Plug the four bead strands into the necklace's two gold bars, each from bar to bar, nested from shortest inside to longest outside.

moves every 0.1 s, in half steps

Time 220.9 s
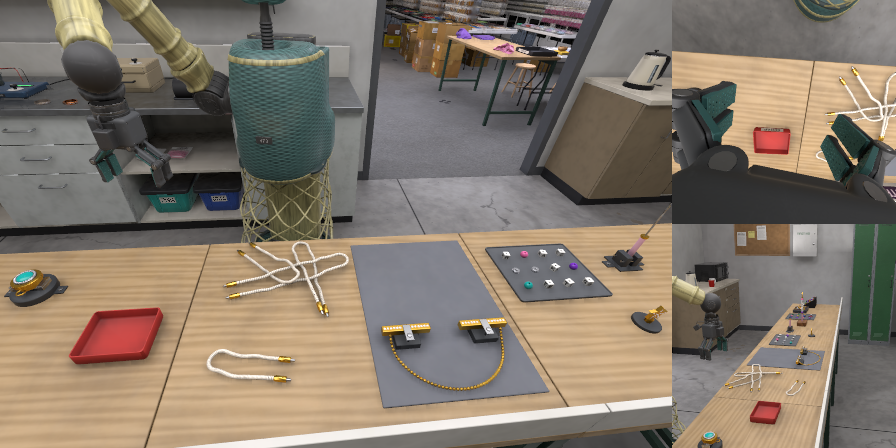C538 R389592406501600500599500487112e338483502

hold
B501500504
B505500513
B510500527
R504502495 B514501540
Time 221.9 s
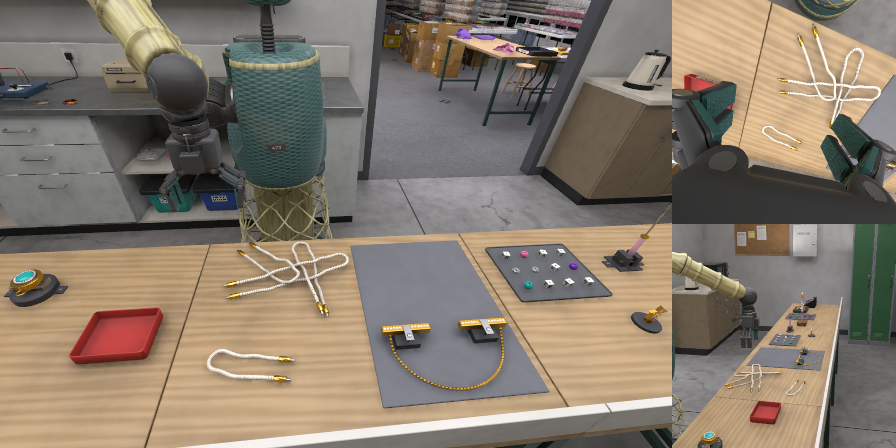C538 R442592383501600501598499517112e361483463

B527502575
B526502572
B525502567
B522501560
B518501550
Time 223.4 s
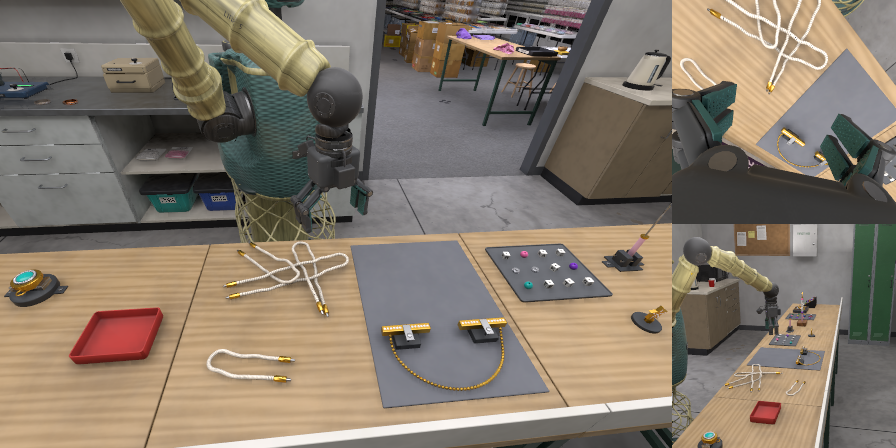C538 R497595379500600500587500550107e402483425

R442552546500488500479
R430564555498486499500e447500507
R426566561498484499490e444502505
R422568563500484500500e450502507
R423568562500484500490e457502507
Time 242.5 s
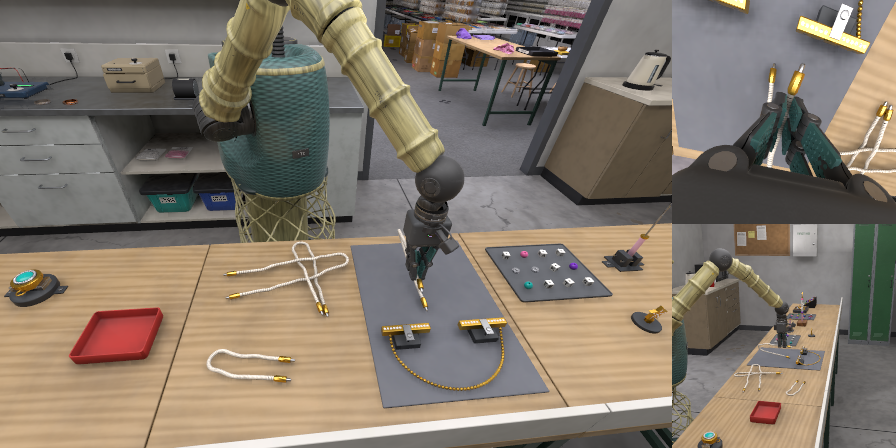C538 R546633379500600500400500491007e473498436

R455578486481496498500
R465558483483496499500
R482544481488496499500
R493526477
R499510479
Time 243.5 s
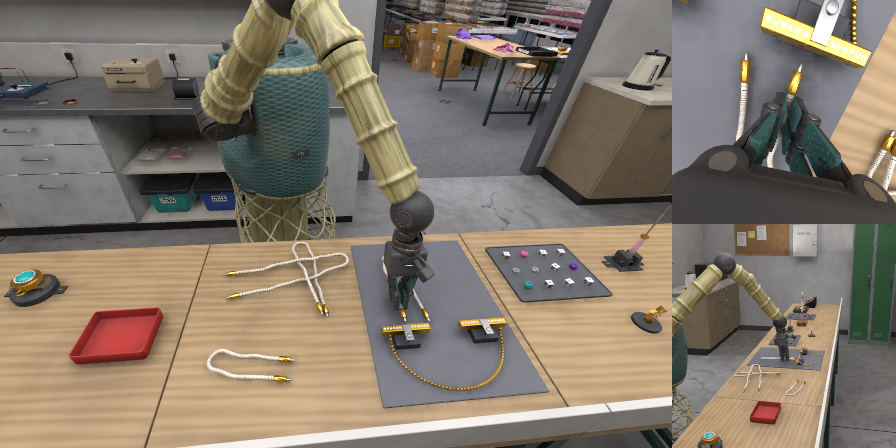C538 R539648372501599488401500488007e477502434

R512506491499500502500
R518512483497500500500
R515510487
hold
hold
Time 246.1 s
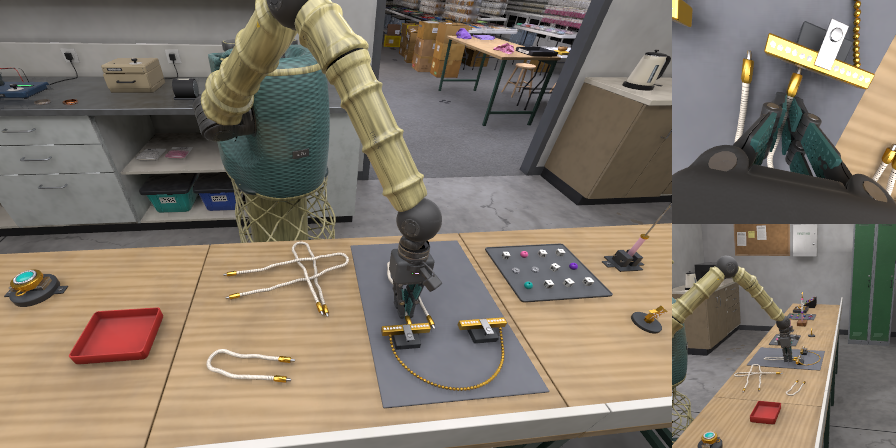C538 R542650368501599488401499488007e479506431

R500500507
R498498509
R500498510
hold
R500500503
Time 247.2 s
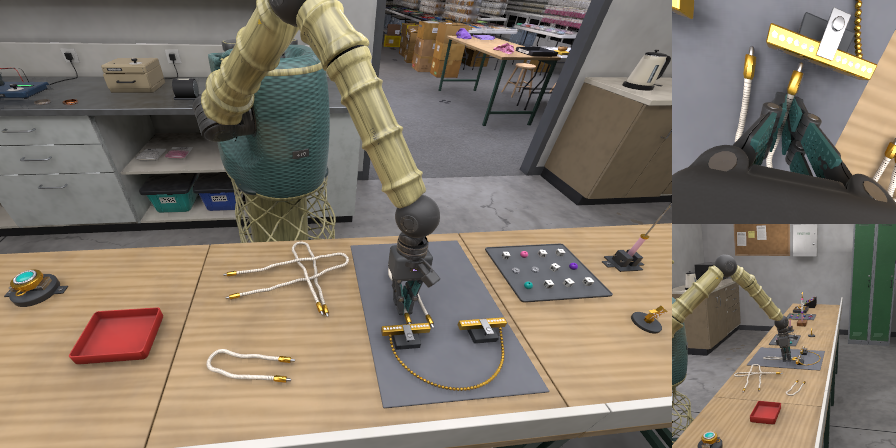C538 R541650370501599487401500488007e480505433

R500498497
R500500490
R501500486
R502500481
R504498475
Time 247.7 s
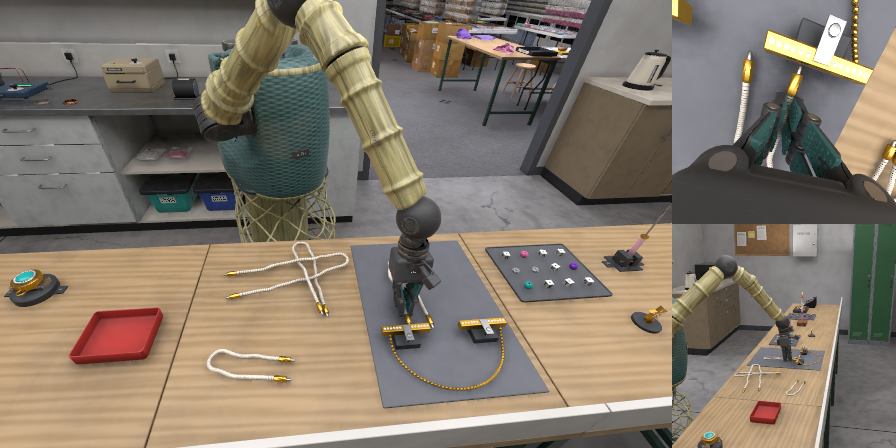C538 R542650368501599488401499489007e479506432

R503498467
R503498457
R504496455
R501494456
R500492467
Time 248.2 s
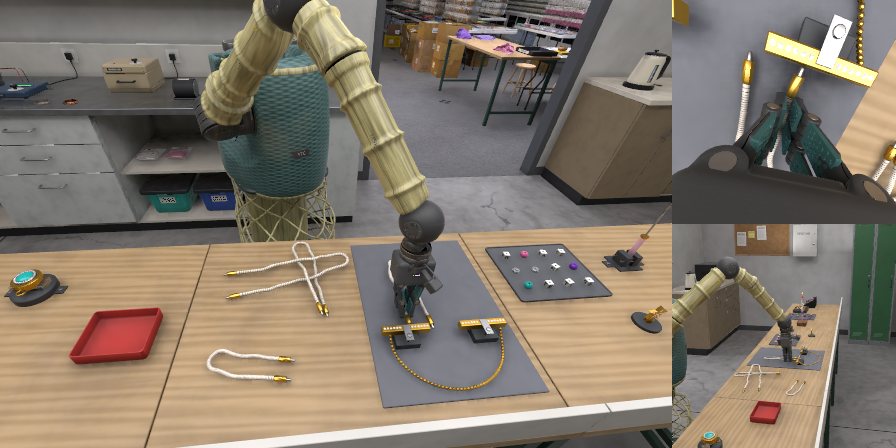C538 R542650368500600491401499489007e478508428

R499492479e513490525
R499494484e515490527
R500496490e509494517
R503498490e506496509
R501498488e505500504
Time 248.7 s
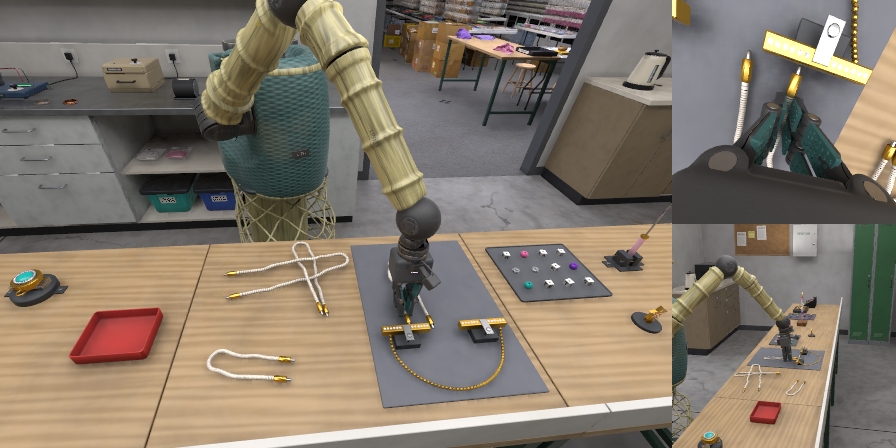C538 R541650368501599488401500489007e480506432

Re503500502
hold
hold
R500500497
R499498504
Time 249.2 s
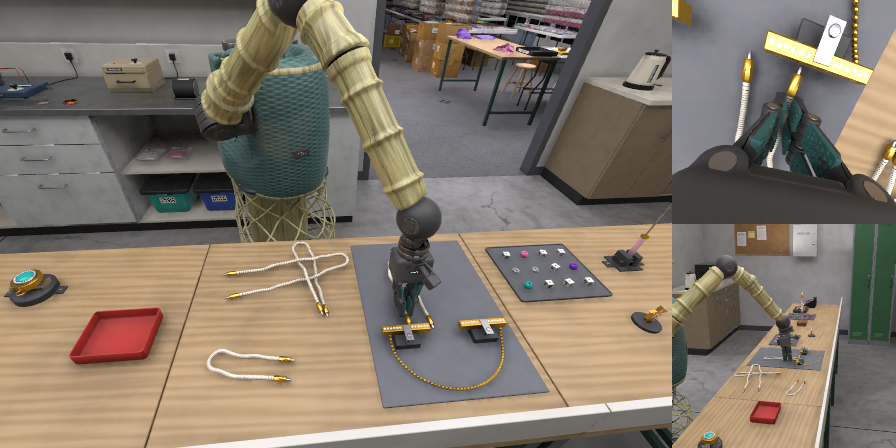C538 R542650369501599488401500489007e480506432

R500498507
R500500507
R501500506
hold
hold
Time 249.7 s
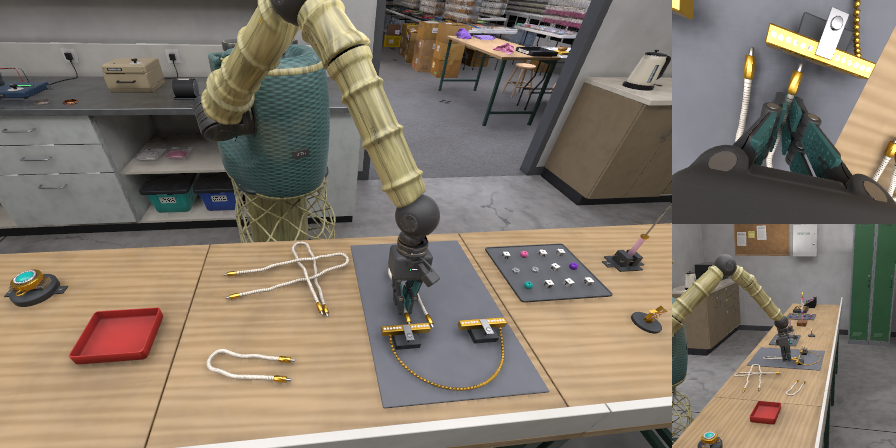C538 R541649370501599487401500489007e480505434

hold
hold
R500504500
R500508500
R500508500
R500502497
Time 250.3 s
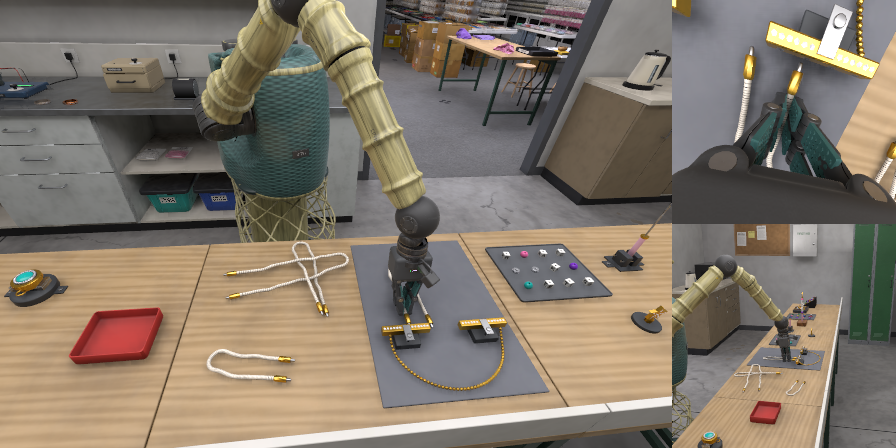C538 R541650370501599487401500489007e481505433

R502502491
R502504484
R502504481
R501504478
R503502470
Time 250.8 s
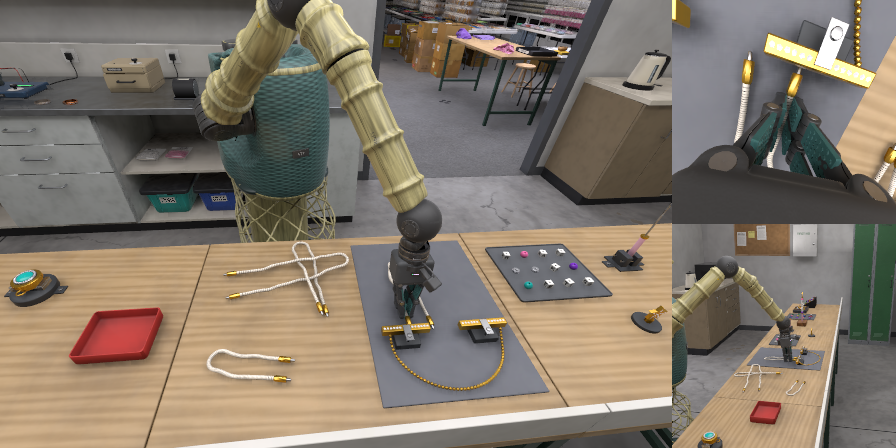C538 R542650368501599489401500489007e480507431

R503502462
R503502460
R502502461
R499502472
R499502484
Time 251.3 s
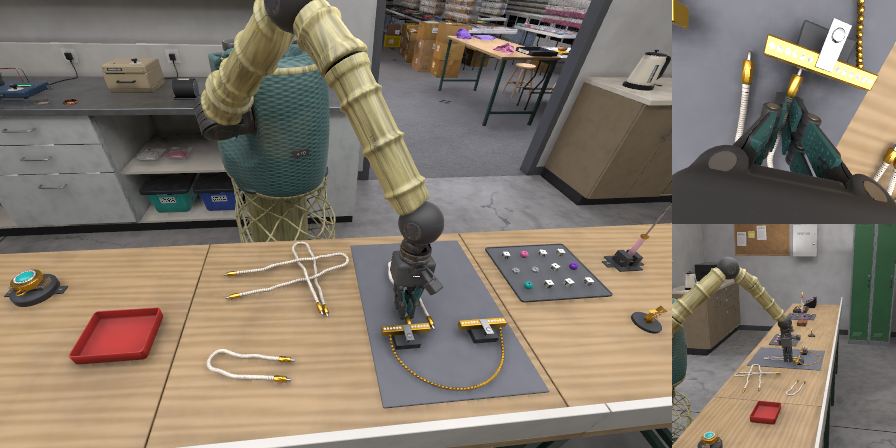C538 R542651368501600491401500489007e479508429

R497502490
R498502496
R501502496
hold
hold
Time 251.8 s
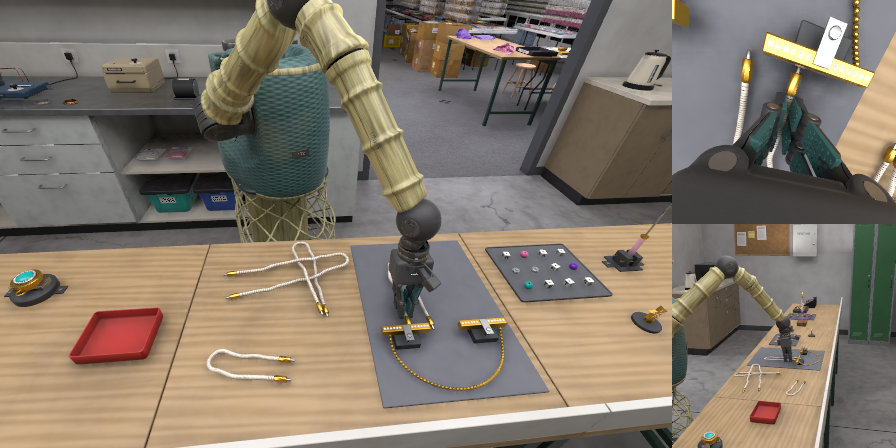C538 R542650368501599488401500489007e480506431

R497502508
R495498519
R495490519
R497482510
R499484502
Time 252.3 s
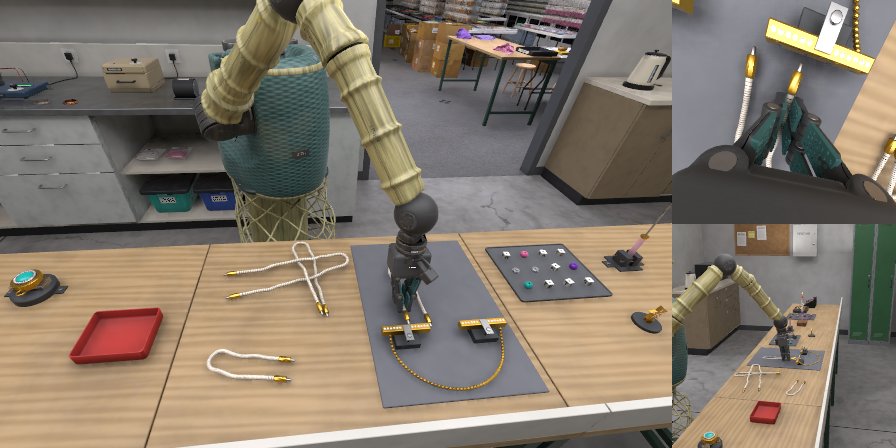C538 R541648371501599487401500489007e479504434

hold
hold
hold
hold
R501500496500498500500
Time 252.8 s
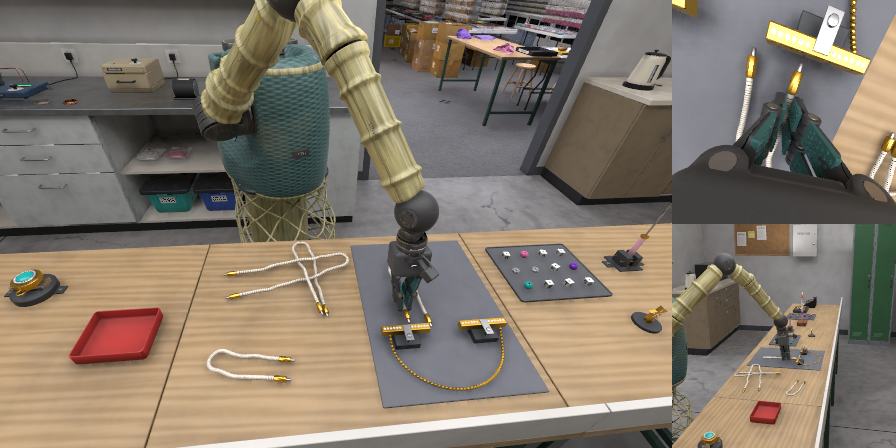C538 R541648371501599487401500489007e479503434

R502502491
R503502487500498500500
R501500486
R501498483
R503498480
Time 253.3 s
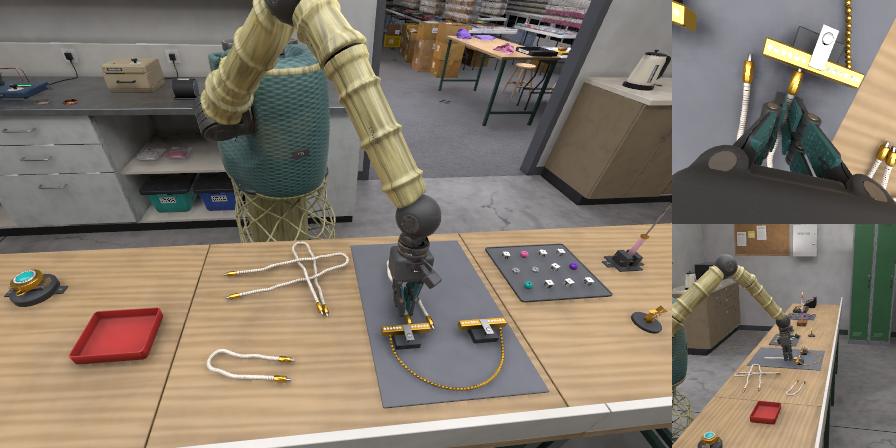C538 R541648367501599487401500488007e478505432

R504500475
R503500472e504512491
R503500472
R504500475
R503500487
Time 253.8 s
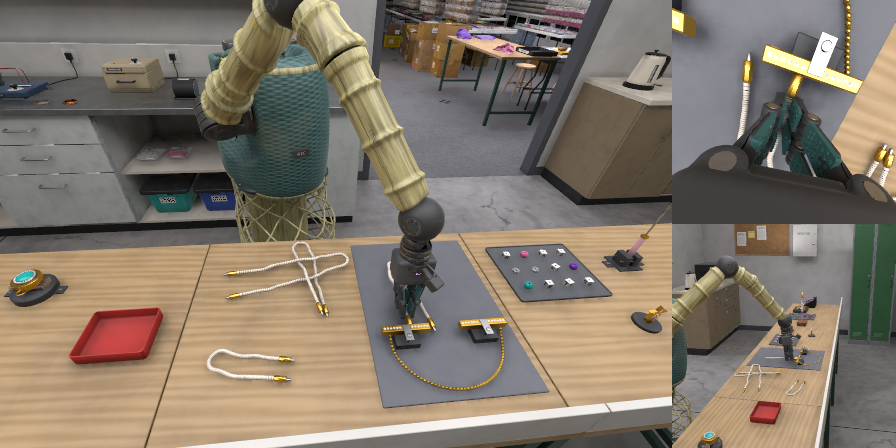C538 R542648366501599489401499487007e478506430

R500500497
R501500506
R500500507
R501502506
hold
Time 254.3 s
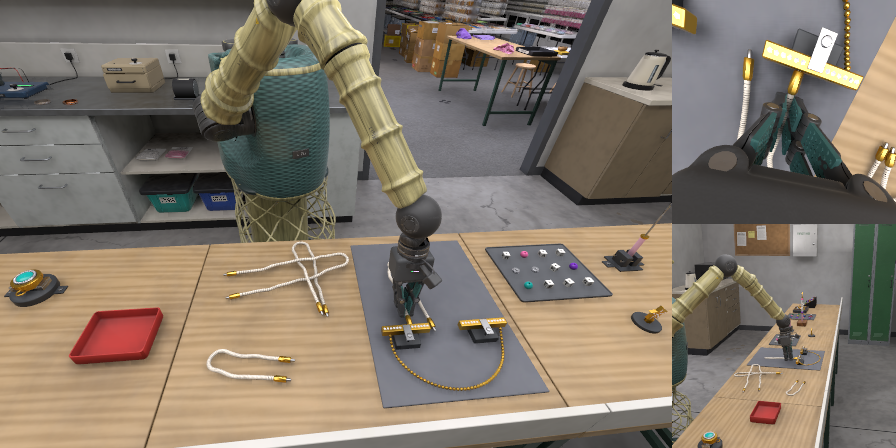C538 R541648367501599487401500488007e479505432

hold
hold
R500500503500500500510
R500498503500500500508
hold
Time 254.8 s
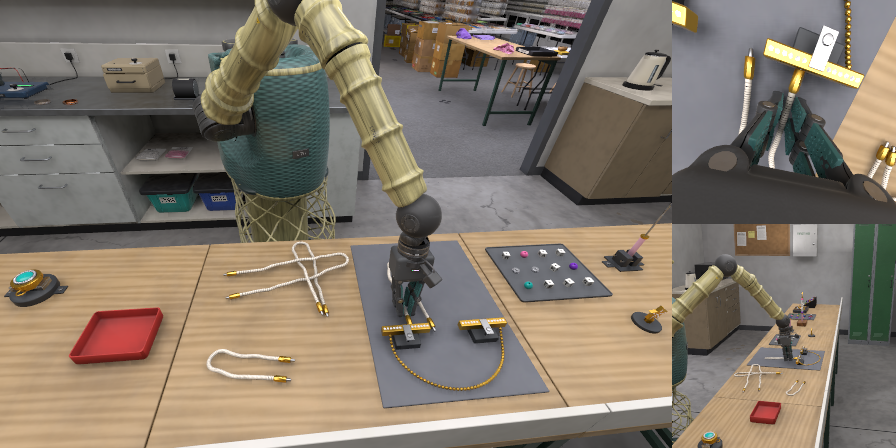C538 R541648367501599486401499488015e479505433

R500494500
R500482500
R503466500503500500500
R516458502507496500500
R532462504512494501509
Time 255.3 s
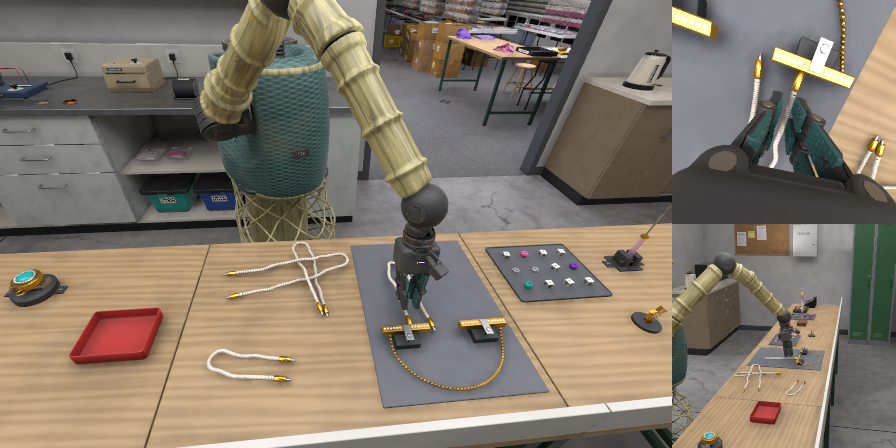C538 R544640368501599490401500486015e476502432

R548480506518492503500
R558496506519490505500
R545510504515492504500e519540472
R528518503
R512512504
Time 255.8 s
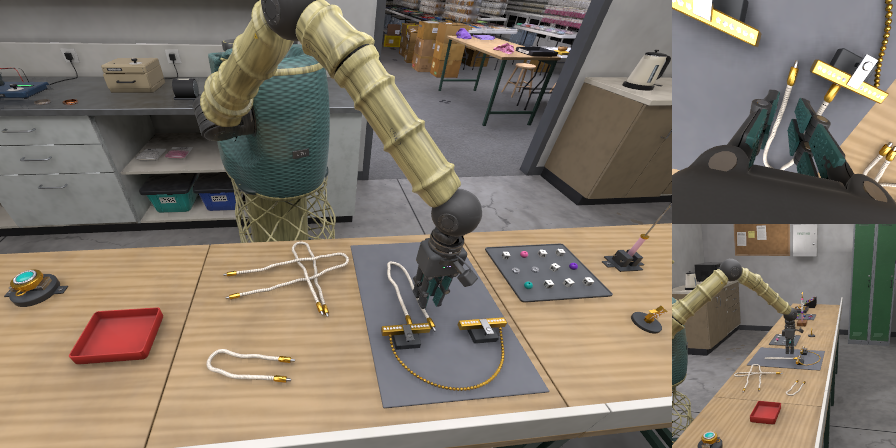C538 R555641369499600502402499480024e478510426

hold
R498500499
hold
hold
hold
R498510499500498500500
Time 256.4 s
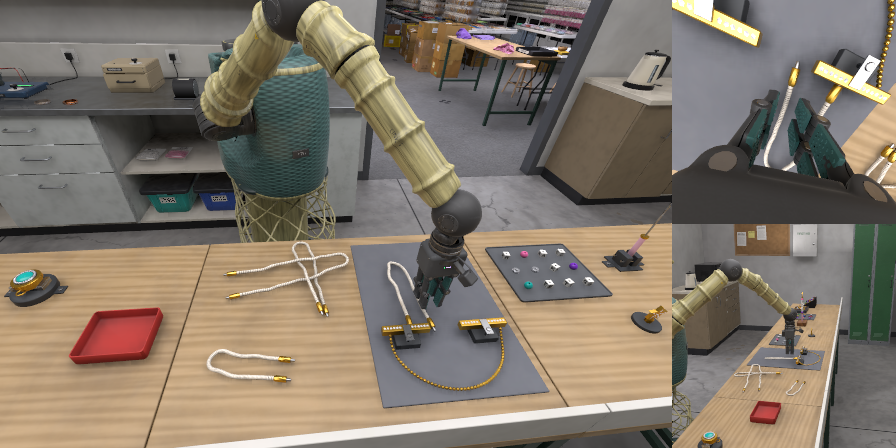C538 R555641369499600501402499480024e478510425

R497524498
R497536498500498500500
R497540500500496500500
R499532502
R500522500500500500500
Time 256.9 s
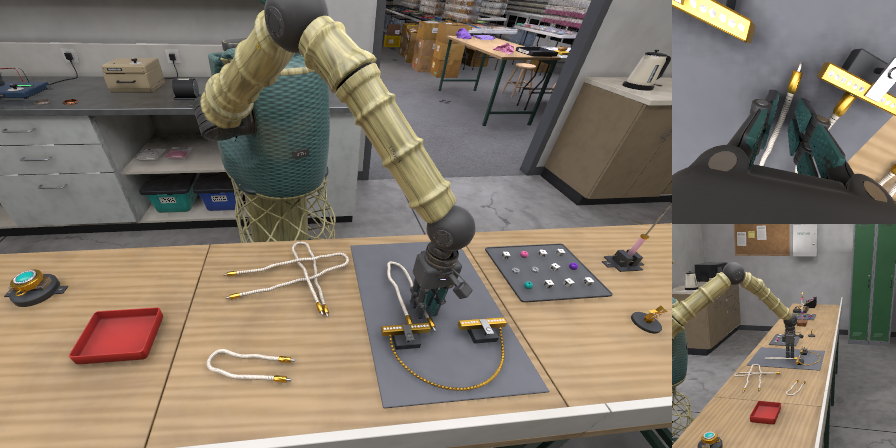C538 R554650369499600502403499478024e480515422

R500512500
hold
R500502500500500500476
hold
hold
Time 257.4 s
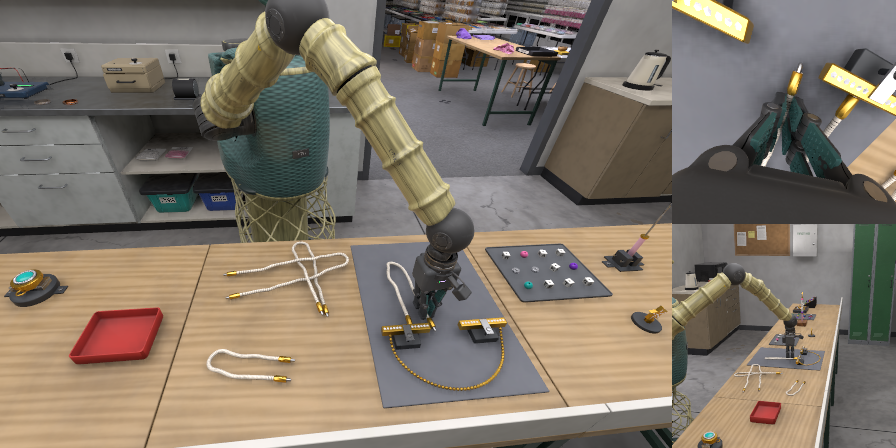C538 R554651368499600501403500478007e480516422

hold
hold
hold
R499488514
R501476528
R512470537500502500500
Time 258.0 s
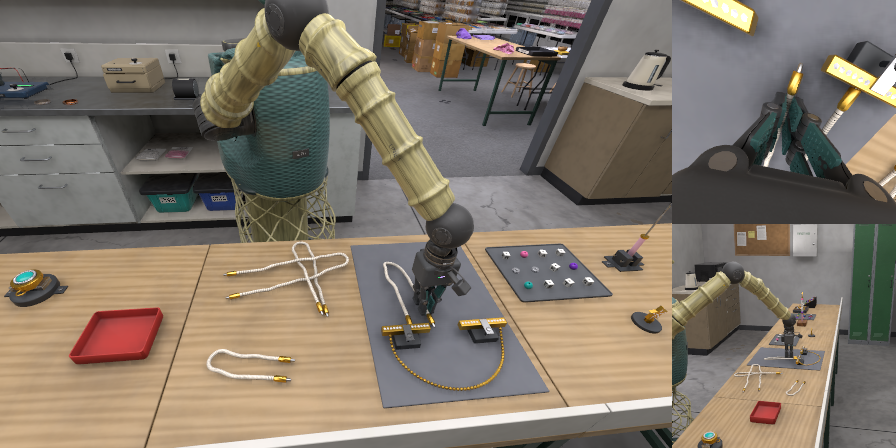C538 R554649371499600501402500478007e480513424

R529474535502506501500
R559486525502510501500e521514509
R583498516500512500500e527536491
R586502513500514500500e528544486
R574500509498514499500e524542485
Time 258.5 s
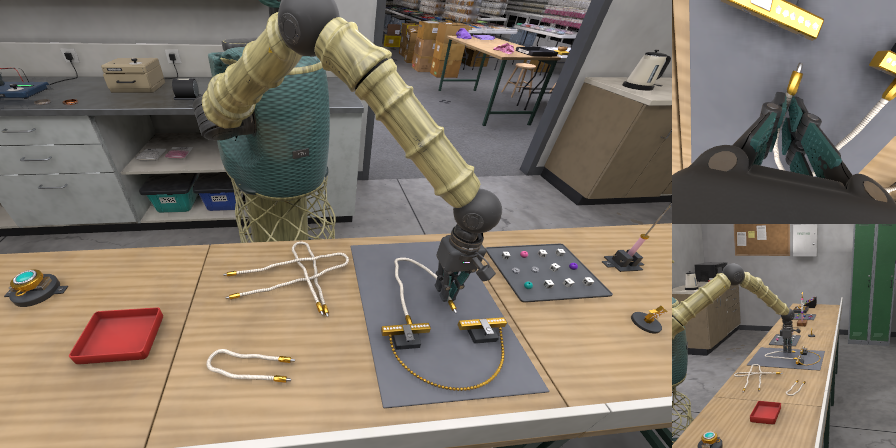C538 R570645377498600502401499487007e486518425

R552504502e514534485
R529508492500504497500e506528482
R513506483e501520483
R505502481e500514487
R501498488e499506494
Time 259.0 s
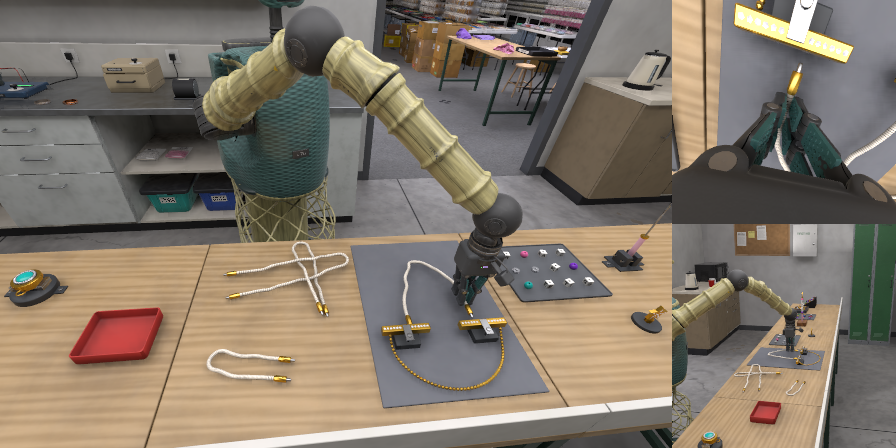C538 R578646375499600502400500491007e488525421

R500500497e500502497
hold
R500500500500502500500
hold
hold
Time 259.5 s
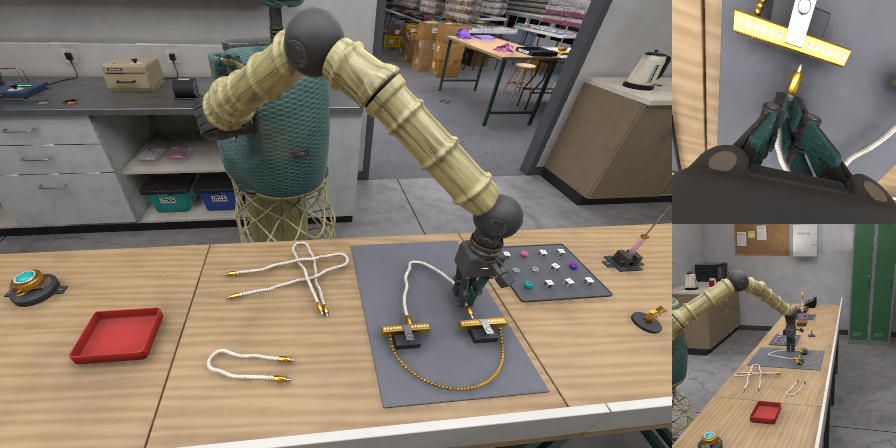C538 R578647374499600501400500491007e488525421

hold
R500500497496500499500
R500500493491500498500
R501498488
R501498486497500500500
R502500481
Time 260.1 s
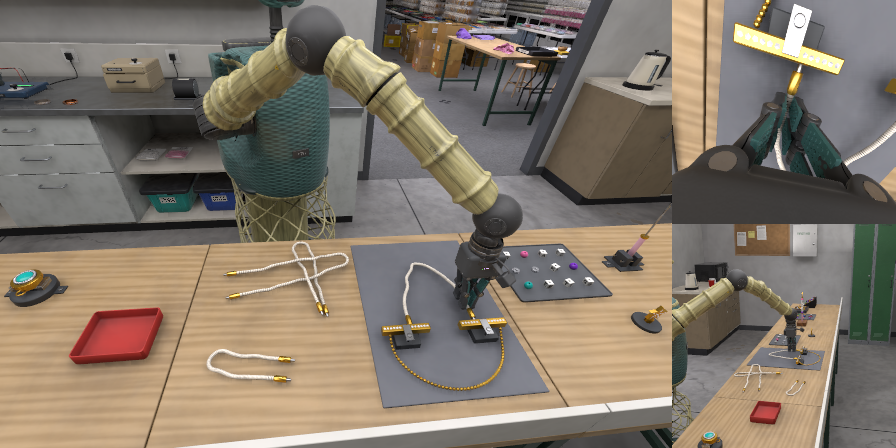C538 R578646372500600497400500491007e488525422

R502500481
R504500478
R503500472
R502498471
hold
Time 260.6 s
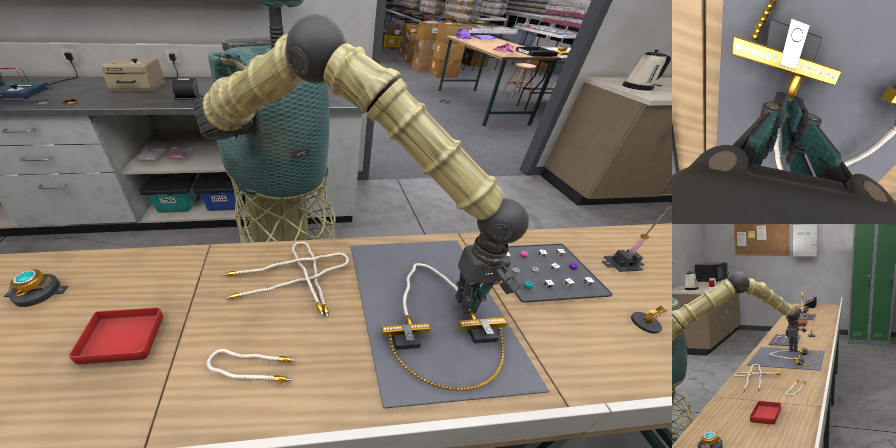C538 R579647370499600500400499491007e489528420

R499500484
R498500496
R498500503
R500498507
R499500504
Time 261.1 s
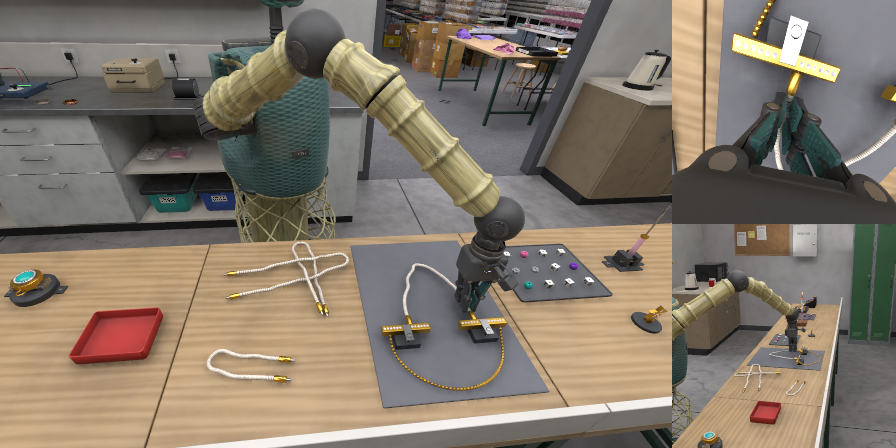C538 R578646371500600497400500491007e488525421

hold
hold
R499498502500500500510
R500498503500500500508
hold
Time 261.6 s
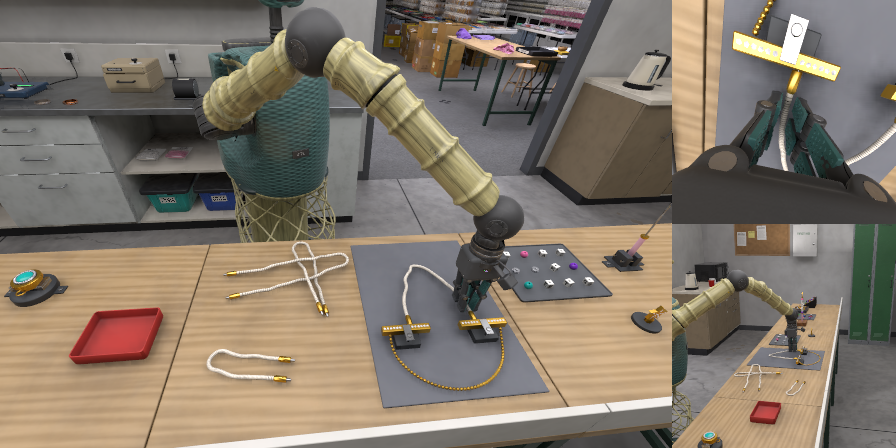C538 R578646371500600497400500491015e488525422

R502494501
R499478502
R493462502500502500500
R478456506500508500500
R456462509500516500505
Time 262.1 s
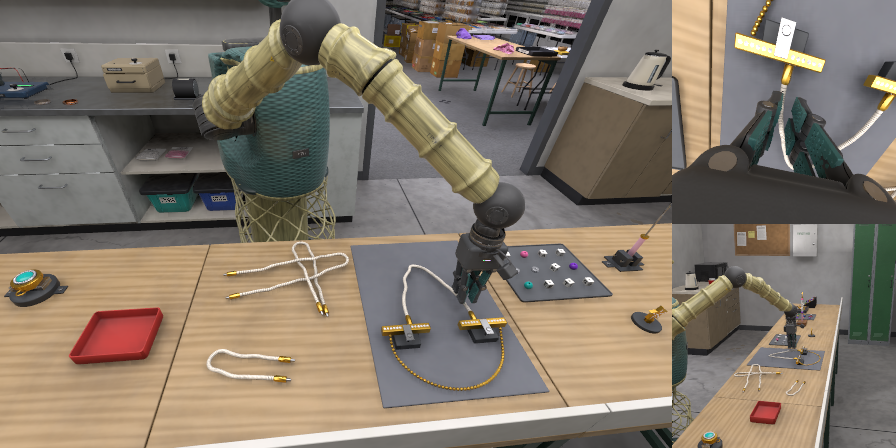C538 R575639372500600497400500495015e486520423

R423480515502524501500
R400492519503532500509
R386496524503538500500
R379496523502540501504e451432531
R379498526502540501500e453438535
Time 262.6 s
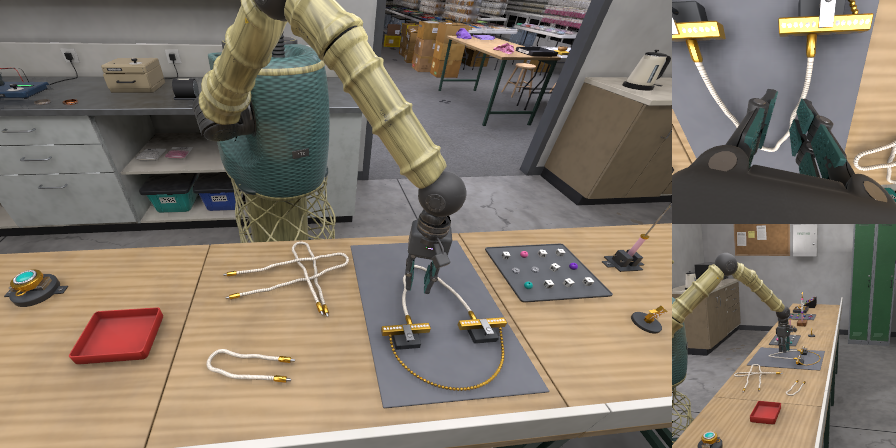C538 R547637377499600498404500527028e473502429

R381498525502540501504e451442531
R379498523502540501500e451446528
R379498523503540500504e453450529
R378498525503540500500e453456529
R378498525502540501504e451458528
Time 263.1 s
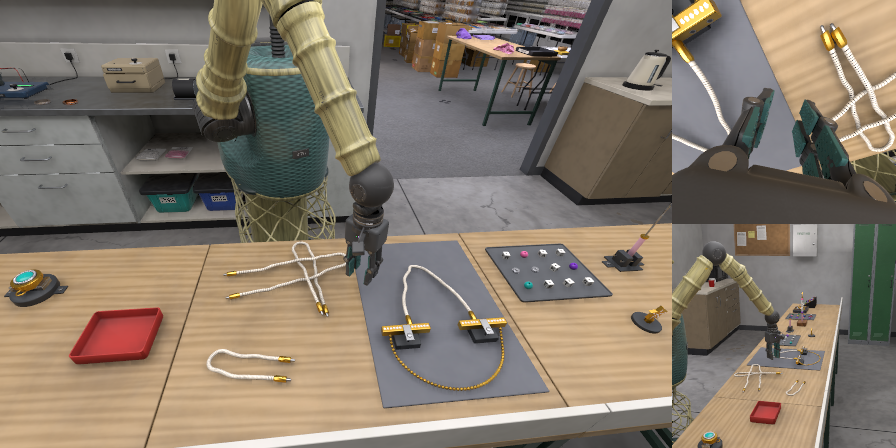C538 R514637384500600499420500560040e459488437

R379498523502540501500e452462526
R379498523502540501504
R381498525502540501500
R381498525502540501504
R379498523502540501500
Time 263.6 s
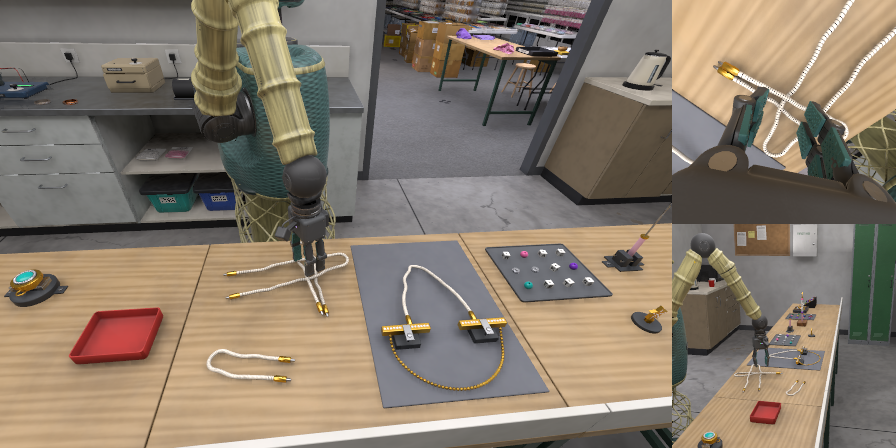C538 R481636390501600500448500586049e445478443

R379498523500540500506
R381498525500540500500e454476520
R382500523502538501500e457480517
R394510520502532501500
R411520518502524501500
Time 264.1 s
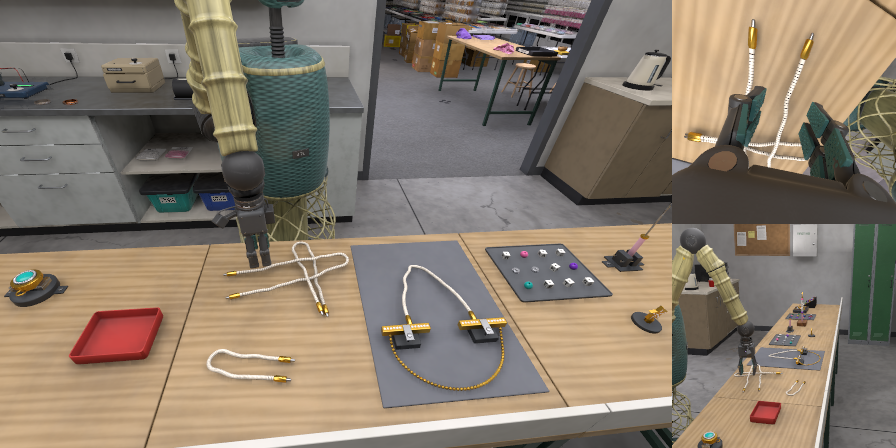C538 R451638397502600501480500598056e430473447

R439524511500514503500
R465522506
R488514503499500502500
hold
hold
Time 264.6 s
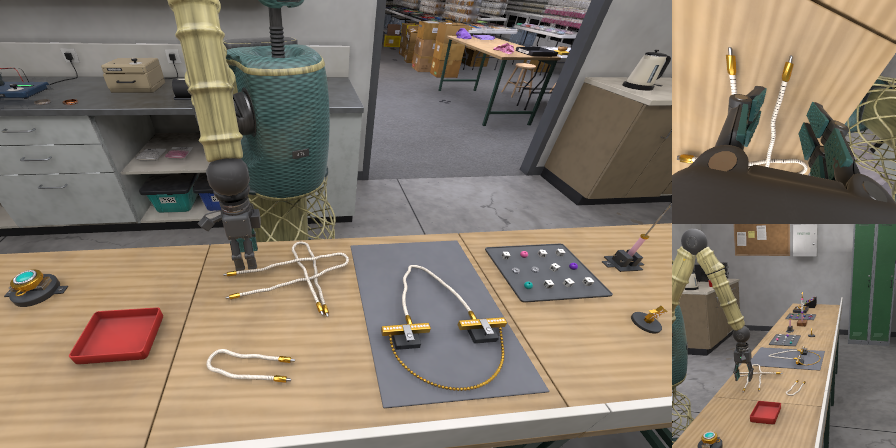C538 R444641398502600500484500599056e427474443

hold
hold
hold
R496510492501498496468
R495520484503498490500
